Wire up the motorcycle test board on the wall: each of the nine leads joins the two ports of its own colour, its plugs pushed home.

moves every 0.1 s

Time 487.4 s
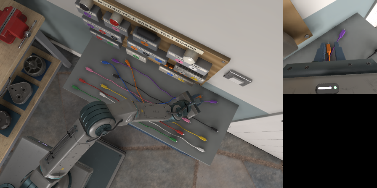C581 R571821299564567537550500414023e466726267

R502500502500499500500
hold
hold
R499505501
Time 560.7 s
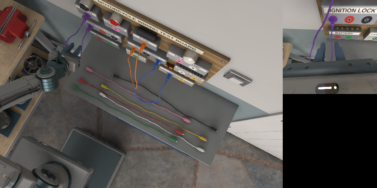C581 R432774343523563574596500471023e356700250

R477503451498482501500
R482508451497482501507
R494520455497482500500
R507530462496482500500
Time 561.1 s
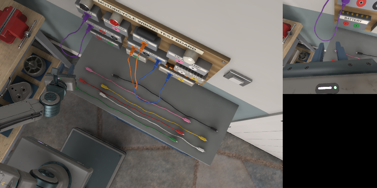C581 R425777323503565576600500496030e358694241

R519535474497483500500e536504545
R526536482499483500500e543515559
R530537486500484500500e550523564
R531537488500484500500e557529561
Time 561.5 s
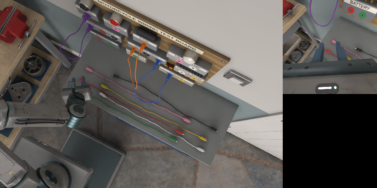C581 R435792314485566574598499520030e375699263

R532538489500483500500e561534556
R533539489499483500500e562540548
R535538493499483500500e560543540
R536537498499483500500e557545533
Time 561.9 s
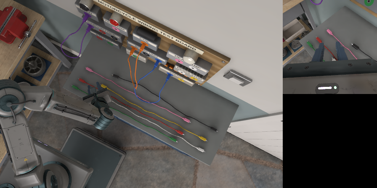C581 R448808311467566568590500544030e400714284

R536533509499483500500e550543525
R535527521499483500500e542540518
R532519531499486499500e533533511
R528512535499489499500e525526507
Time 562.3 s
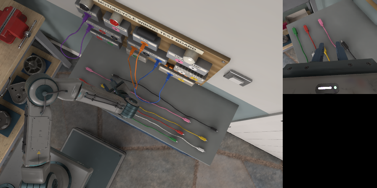C581 R463820318452566557577500564030e418731292

R520506531500494499500
R512503523
R506501513
R502500505500500500500
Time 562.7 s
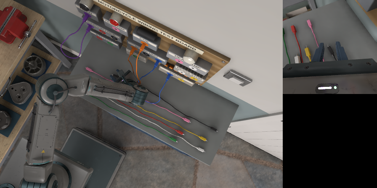C581 R468822328449567554573500568030e423736293

R501499501
hold
hold
hold
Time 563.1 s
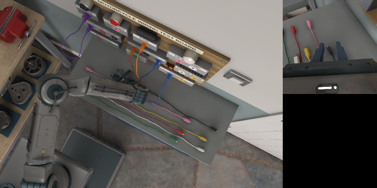C581 R469822328449567554573500568030e424736293

R499506500
R498512500500499499500
R497519500
R497521500500498500500e502517505
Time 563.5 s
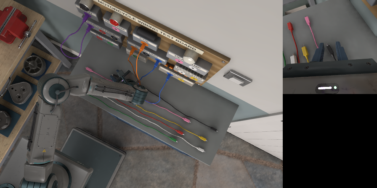C581 R468826329449567554572500569030e424739294

R498519500
R499513500
R500506500
R500502500
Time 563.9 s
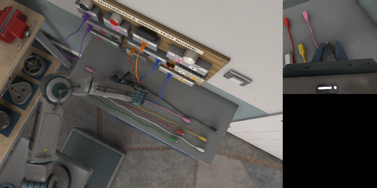C581 R467832328448567553571500570031e425743295

hold
R500501500500500500469
hold
hold
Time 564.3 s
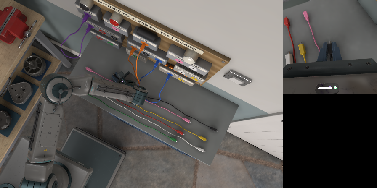C581 R467832328448567553571500570011e425743295

hold
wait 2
R500494500
R498487498500501500500
R492479487500505500500
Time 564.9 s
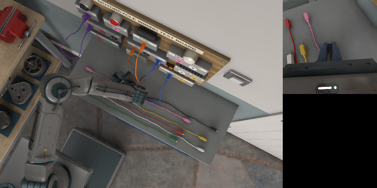C581 R467831328448567553572500570011e424741295

R486476475500509500500e479473495
R483470472500514500500e472466492
R482466477500516500500e468461487
R483462483500518500500e465457482
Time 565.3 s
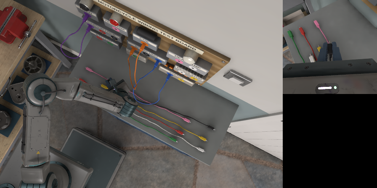C581 R461818318459567562583500555011e414727291

R484460487500518500500e462457478
R484459489500518500500e460456473
R484458490500518500500e457458468
R485458491500519500500
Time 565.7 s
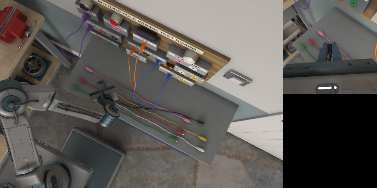C581 R454801313477567570595499531011e397709280

R486458492500519501500
R488457497500518501500e453469453
R493458504500518500500e453479457
R502466518500518500500
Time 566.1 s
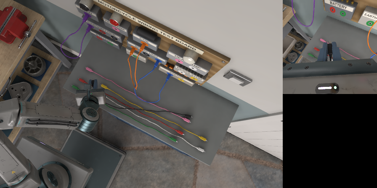C581 R450785311494568573600500508011e378696261

R511475531500519500500
R519487539500519500500
R521494541501519500500
R522498540501518500500
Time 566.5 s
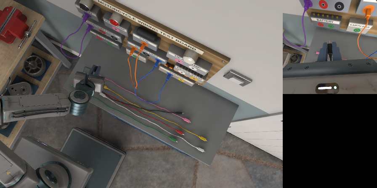C581 R455776324514568572598500481011e369700261

R523499540500518499500e494524523
R523500540500516499500e499525524
R521501539500513500500e505522523
R517501530500507500500e509515518
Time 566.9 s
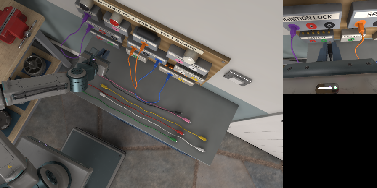C581 R465776343532568566590500456011e369709270

R512501519500503500500e508509513
R505501508
hold
R500500500
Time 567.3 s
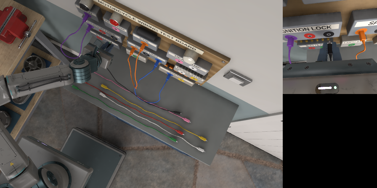C581 R468776348534568565589500454011e371711274

hold
hold
R502502504
R503504508
R504504510
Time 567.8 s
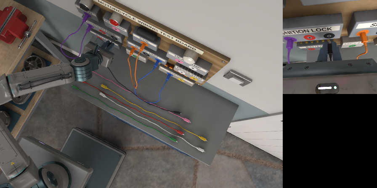C581 R468777350534568565589500454011e372712275

R505501509
R505499508
R505500508
R504501508501500500500
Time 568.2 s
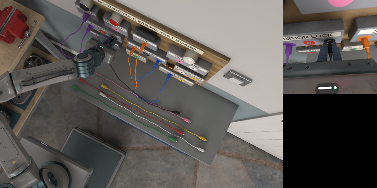C581 R470777354534568565589500454011e374714277

R504500508501500499500
R505500510502500499500
R506499512
hold
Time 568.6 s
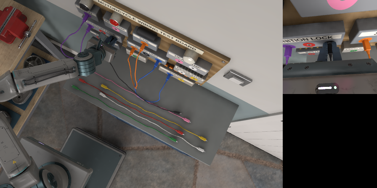C581 R471778355534568565589500454011e376715278

R505499510502500499500
hold
hold
R503499505501500499500
R501499501500500500500e498501499
